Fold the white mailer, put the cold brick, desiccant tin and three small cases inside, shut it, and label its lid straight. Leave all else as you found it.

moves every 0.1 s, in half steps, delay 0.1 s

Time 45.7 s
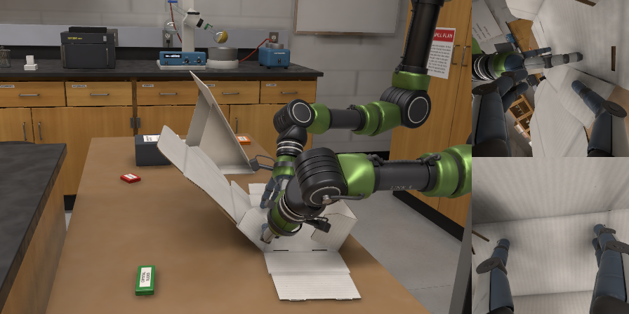C516 R524608500479598501493498600126t500425645i512574647m488575646e612551555 L522593475490534593460585465068t500543645i512457647m488457647e619551446

L492506507
L511490487501500502500t500501501
L523478467500502504500
Rt500516506 L528474448499502507500
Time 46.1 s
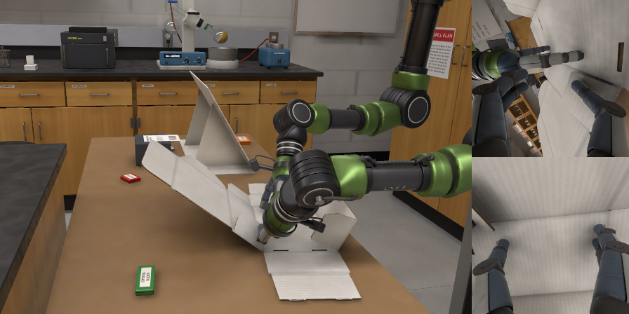C516 R524608500479598501493498600126t500424645i512574647m488575646e612551555 L522594476490534593460585465068t500543645i512457647m488457647e618550446

Rm500460507 L520476434499504510500t500501500
Rm500459507 L506484424499504510500t500501500
L488492424500504512500
L476500433499504510500
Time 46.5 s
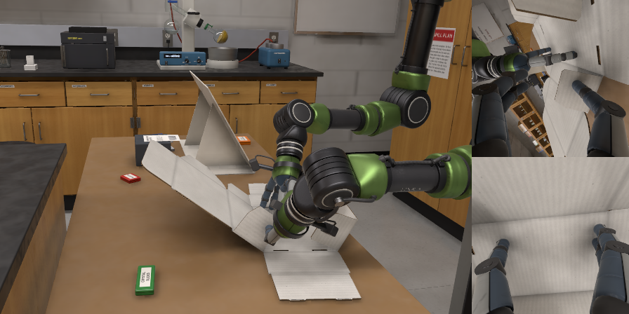C516 R524608500479598501493498600126t500424645i512574647m488575646e612551555 L525590466490534593455582465069t500544646i512457647m488457647e621551445

Rt500517506 L475506452499504507500
L482506471
hold
hold
